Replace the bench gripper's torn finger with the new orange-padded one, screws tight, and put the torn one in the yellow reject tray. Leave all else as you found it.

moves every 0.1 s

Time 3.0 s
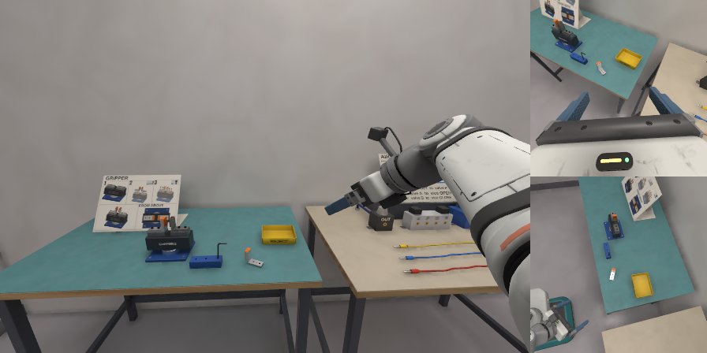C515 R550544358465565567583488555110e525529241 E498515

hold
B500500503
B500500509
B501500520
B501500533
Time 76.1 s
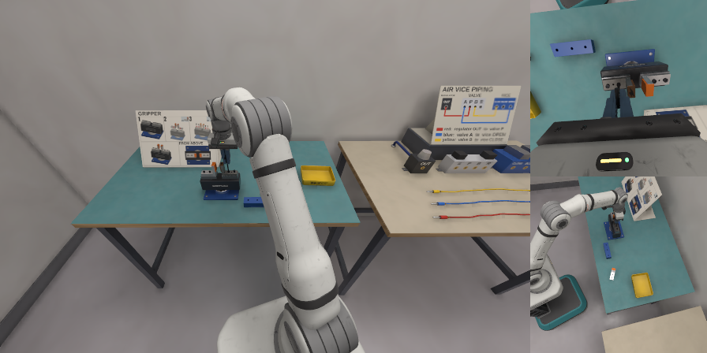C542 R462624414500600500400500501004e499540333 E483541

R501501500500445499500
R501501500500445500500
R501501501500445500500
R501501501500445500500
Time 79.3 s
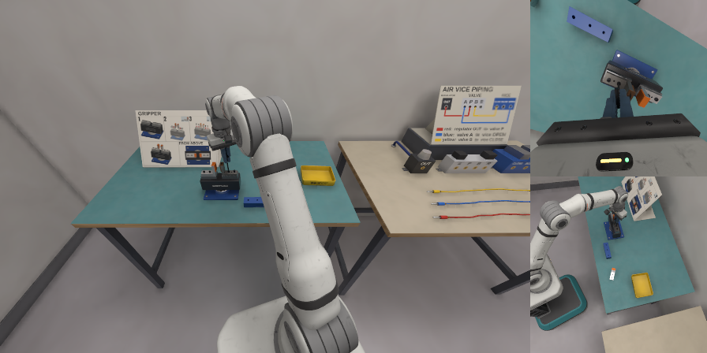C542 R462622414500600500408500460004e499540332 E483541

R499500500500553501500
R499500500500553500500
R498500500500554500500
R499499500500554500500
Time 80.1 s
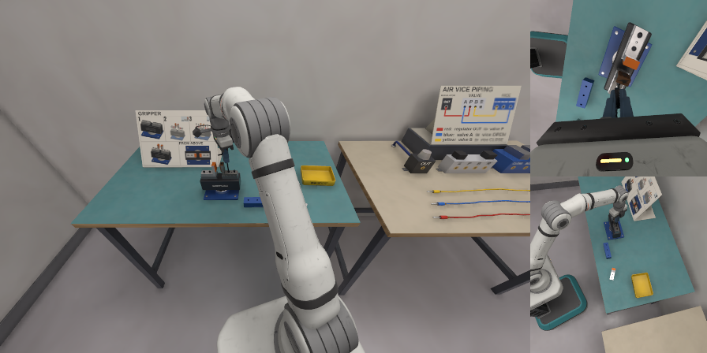C542 R462622415501600499463501593004e498541333 E483541

R500500501501554500500
R500500501501554500500
R500500501500550500500
R500503501500531500500
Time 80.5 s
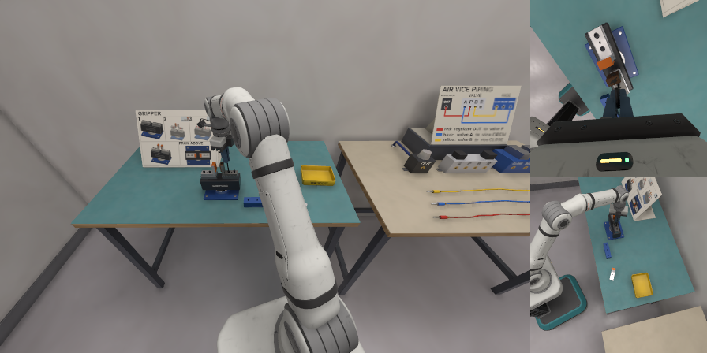C542 R462623415501600498536501593004e498541334 E483541

R500505500
R500504499
R500504499500500500500
hold
hold
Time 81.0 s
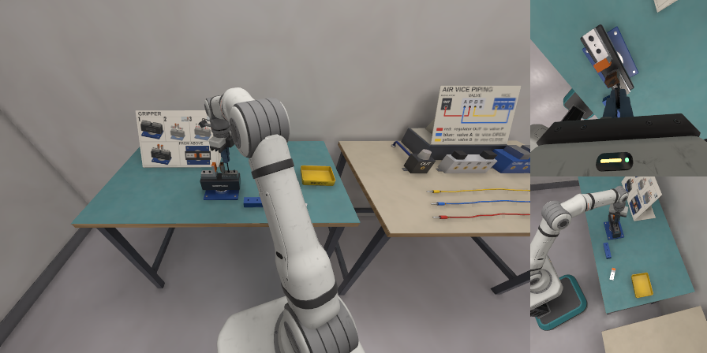C542 R461623416501600500540500592004e498541334 E483541

R500501499
R500496500
hold
hold
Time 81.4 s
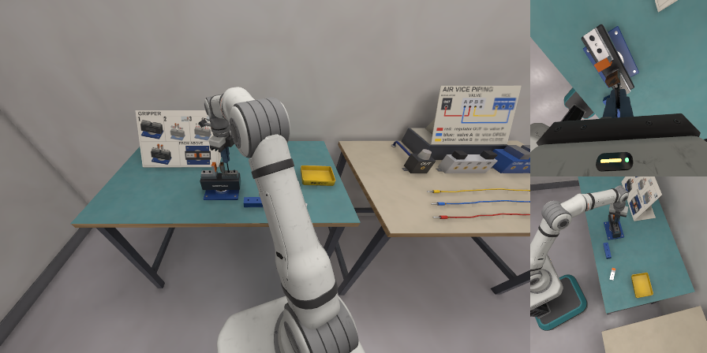C542 R462622415501600499540501592004e498541333 E483541

R500503500
R500506500
hold
hold
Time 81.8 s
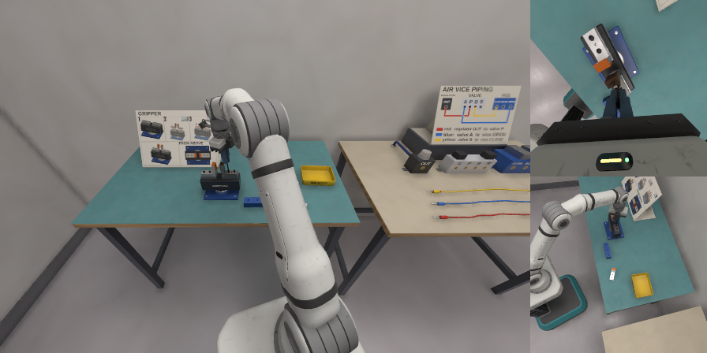C542 R462624415501600499540501592004e498541334 E483541

hold
R500501499500478500500
R500501499500455500500
R500501498499446500500
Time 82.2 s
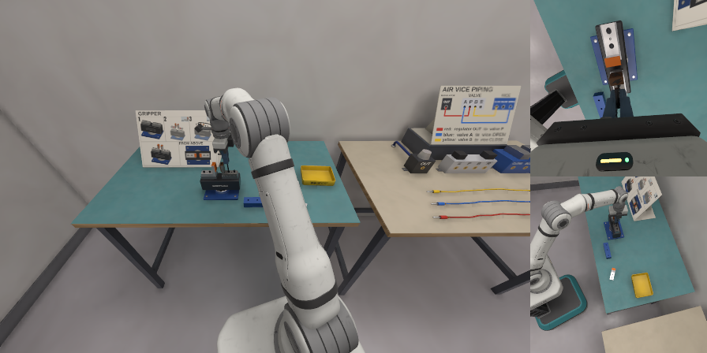C542 R461624415501600500498500600004e498541333 E483541

R500501499499445500500
R500501498499445500500
R501501498500445500500
R501501498500445500500
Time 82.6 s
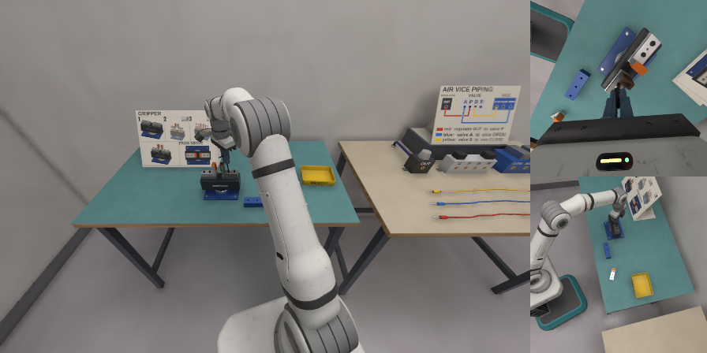C542 R462624414500600500425500566004e499540333 E483541

R501501499499446500500
R501501499499446499500
R501501499499445499500
R501501499500445500500
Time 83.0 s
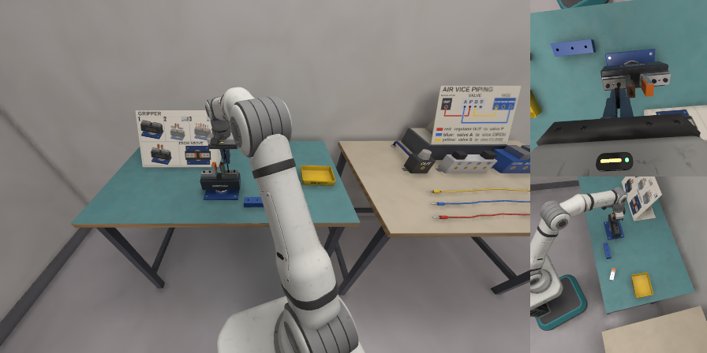C542 R462624414500600500400500490004e499540332 E483541

R501501500499445500500
R501501500499445499500
R501501500500445499500
R501501500500446500500
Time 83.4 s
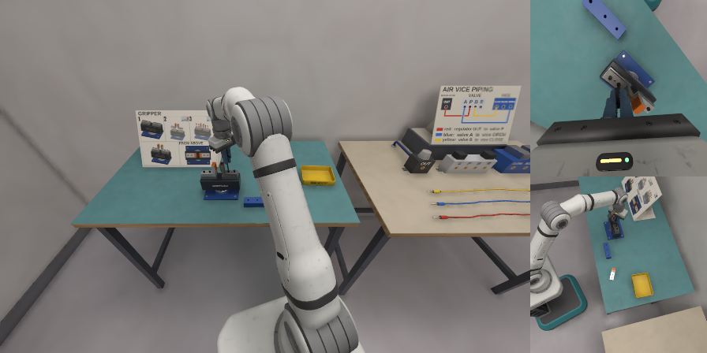C542 R462624415499600500439500420004e499540332 E483541

R501501500499446500500
R501501501499445499500
R501501500500445499500
R501501500500445500500
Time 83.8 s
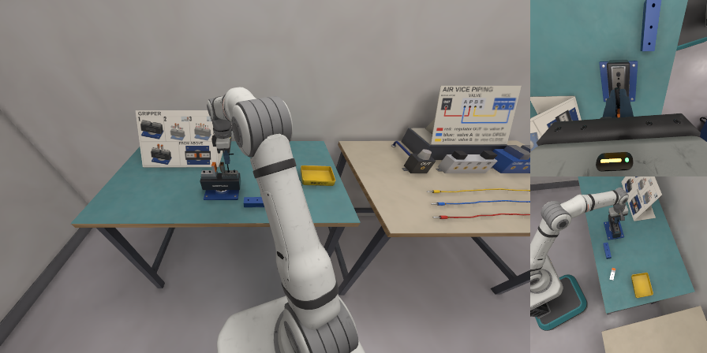C542 R463624415499600499517500401004e499540333 E483541

R500501501500445500500
R500501501500446499500
R500501501500446499500
R500501500500445500500
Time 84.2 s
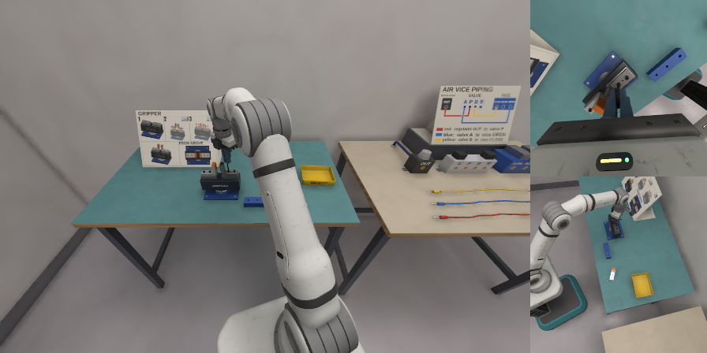C542 R462624415499600499583500445004e499541334 E483541

R499501500500445500500
R499501500500445499500
R499500500500450499500
R500497500
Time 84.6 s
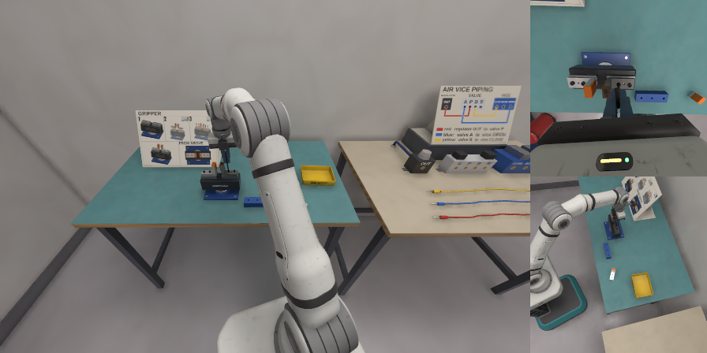C542 R462624415500600499599500516004e499541334 E483541

R500493500500502500500
R501493500500528500500
R501497500500545500500
R501500500500553500500
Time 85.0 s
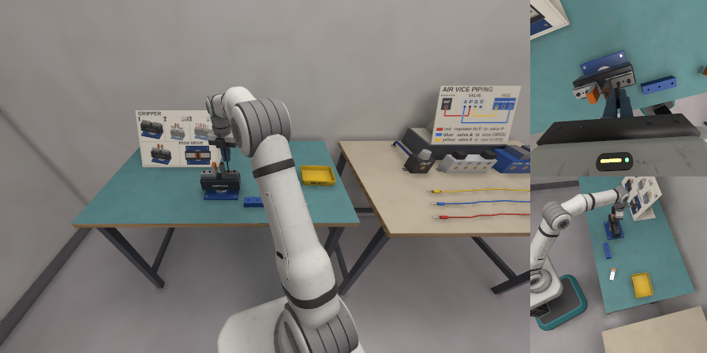C542 R462622415500600498595499470004e499541333 E483541

R501500499500554500500
R501499499500553500500
R501499499500553500500
R501500499500554500500
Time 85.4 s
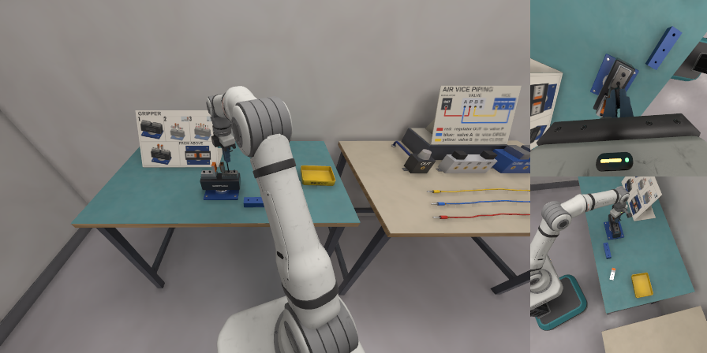C542 R463622415500600498544499410004e499541333 E483541

R501500499500554500500
R500500499500553500500
R500500498500553500500
R500500498500554500500
